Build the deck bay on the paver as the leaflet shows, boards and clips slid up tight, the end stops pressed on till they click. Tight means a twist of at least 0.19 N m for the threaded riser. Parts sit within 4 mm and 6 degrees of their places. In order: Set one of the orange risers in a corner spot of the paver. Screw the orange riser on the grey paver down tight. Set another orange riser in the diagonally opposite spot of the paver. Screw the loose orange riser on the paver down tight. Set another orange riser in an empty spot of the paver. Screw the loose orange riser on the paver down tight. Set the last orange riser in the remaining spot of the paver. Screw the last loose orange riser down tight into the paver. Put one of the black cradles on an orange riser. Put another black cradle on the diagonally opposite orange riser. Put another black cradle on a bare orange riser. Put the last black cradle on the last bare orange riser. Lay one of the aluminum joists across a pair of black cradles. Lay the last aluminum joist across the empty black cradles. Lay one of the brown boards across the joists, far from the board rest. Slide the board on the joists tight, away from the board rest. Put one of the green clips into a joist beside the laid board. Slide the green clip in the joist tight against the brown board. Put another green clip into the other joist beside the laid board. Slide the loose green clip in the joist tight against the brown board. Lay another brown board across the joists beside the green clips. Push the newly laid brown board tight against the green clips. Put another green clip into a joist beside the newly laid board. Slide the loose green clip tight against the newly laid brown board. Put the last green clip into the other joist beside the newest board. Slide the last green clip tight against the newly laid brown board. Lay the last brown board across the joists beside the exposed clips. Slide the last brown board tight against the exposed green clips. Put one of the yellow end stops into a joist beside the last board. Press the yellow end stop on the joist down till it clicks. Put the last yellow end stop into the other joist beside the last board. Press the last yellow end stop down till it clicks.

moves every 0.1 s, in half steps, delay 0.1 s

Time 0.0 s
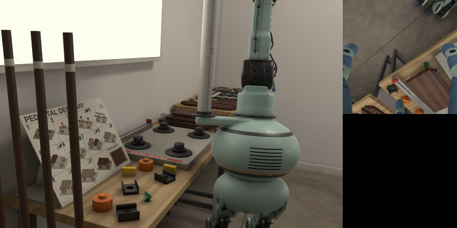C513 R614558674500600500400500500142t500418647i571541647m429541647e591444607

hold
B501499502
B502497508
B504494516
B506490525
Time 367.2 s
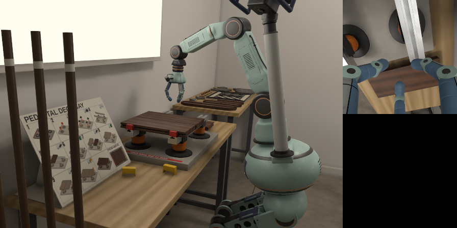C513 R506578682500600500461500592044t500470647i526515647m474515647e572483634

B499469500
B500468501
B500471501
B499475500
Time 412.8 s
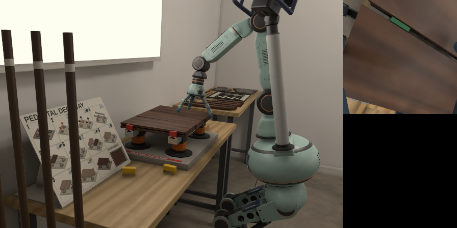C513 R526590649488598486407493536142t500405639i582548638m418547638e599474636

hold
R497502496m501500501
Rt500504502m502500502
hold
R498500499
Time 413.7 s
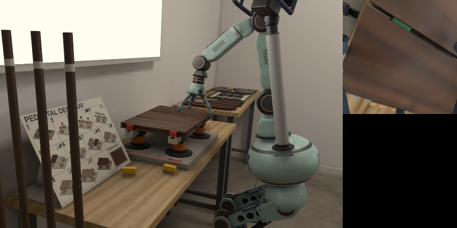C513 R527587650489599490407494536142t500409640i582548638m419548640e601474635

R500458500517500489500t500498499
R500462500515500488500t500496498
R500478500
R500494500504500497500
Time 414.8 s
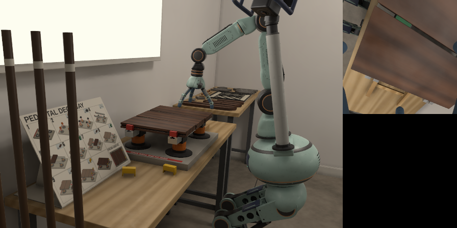C513 R527580650497600502407496536142t500409641i580546640m421546640e604473635

Rt500507504m507496505
hold
hold
hold
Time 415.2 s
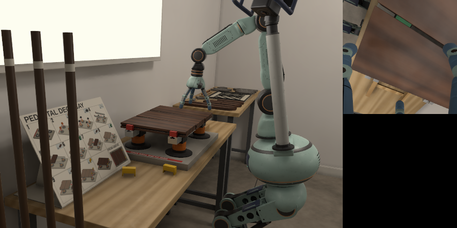C513 R527580650497600502407496536142t500418646i571541646m428541646e604473635

R488498480498490499500t500506500i494497500m506497500
R472496458498476499500t500512500i489494500m511494500
R456494434498462499500i490494500m510494500
R445490416496452500500t500509500i490494500m510494500
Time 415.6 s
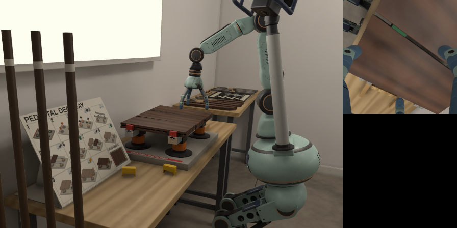C513 R522579642497600500402497520127t500428647i562536647m438536647e600474636

R439490405496448500500t500506500i490494500m510494500
R438492404495446502500t500506500i490494500m510494500
R437492401495444502500t500506500i490494500m510495500
R434490397495444502500t500507500i490494500m510494500
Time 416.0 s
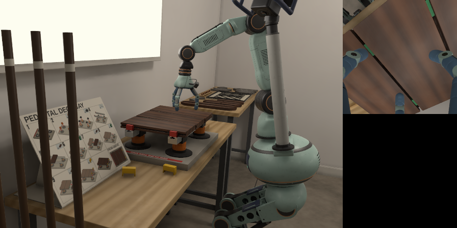C513 R508577620498600497402497479104t500436647i550529647m449529647e587477634

R435490400495444502500t500508500i490494500m510494500
R435490400494444503500t500508500i496498500m509495500
R435490400493444505500t500509500i496498500m504498500
R436492403493444505500t500509500i496498500m503498500
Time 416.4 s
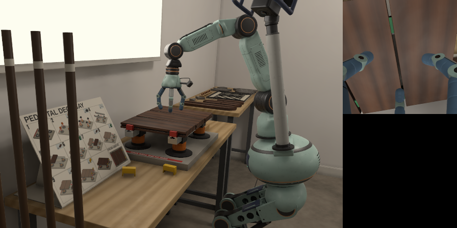C513 R494575598499600492420495440084t500446647i542524647m459523647e573483628

R436492403493444505500t500509500
R436490403494446506500t500502500i493496499m507496499
R435490400494446506500t500513498i480488495m520488495
R435492400494444506500t500506499i493496499m507496499
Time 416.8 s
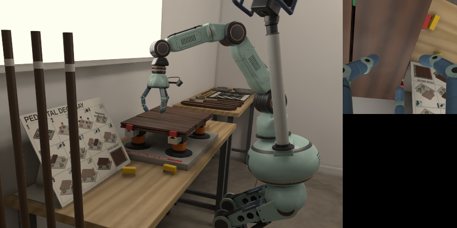C513 R480572576500599489452490413066t500454647i534519646m467519646e559494617

R437500401494446508500t500501500i505503501m494503501
R439512402494448508500t500495501
R447538408494454508500
R454568419494464506500
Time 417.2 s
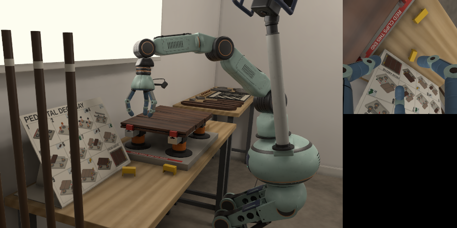C513 R467576554501599485490485402071t500456647i537522646m462521647e545513602

R467588435495474504500m499501500
R477602449495482504500
R486604463498490504500
R493602471499494502500
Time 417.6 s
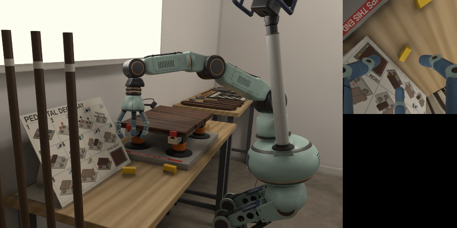C513 R462597542502599483506483402073t500455647i538522647m461522647e538530594

R497580480
R499556488
R500526496499500502500
R500508500
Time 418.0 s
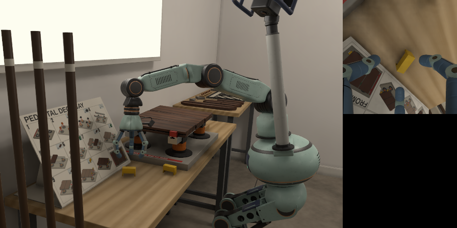C513 R462610539502598483507483402073t500455647i538522647m461522647e536536592

hold
hold
R499514502500502500500
R497530501500504500500
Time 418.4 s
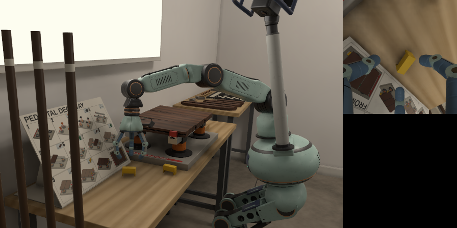C513 R462611539501598483507483402073t500455647i538522647m461522647e536536592

R498536499500504500500
R499534497
R500532496
R498528495
